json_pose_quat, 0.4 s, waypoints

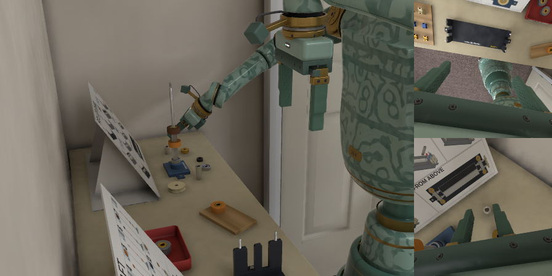R 512 -556 85, 69 -32 -65, -42 -91 0, 34. L 421 278 419, 1 -1 -100, 1 -100 1, 110. Base. Camera 722 959 671, -20 -91 -37, -97 23 -4
{"right": {"position": [0.512, -0.556, 0.085], "rotation": [0.090, 0.888, -0.198, 0.406], "gripper": 0.034}, "left": {"position": [0.421, 0.278, 0.419], "rotation": [0.003, 1.000, 0.004, 0.003], "gripper": 0.110}, "base": [0.000, 0.000, 0.000]}

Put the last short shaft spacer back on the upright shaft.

{"right": {"position": [0.536, -0.570, 0.046], "rotation": [0.088, 0.889, -0.192, 0.407]}, "left": {"position": [0.420, 0.278, 0.419]}}
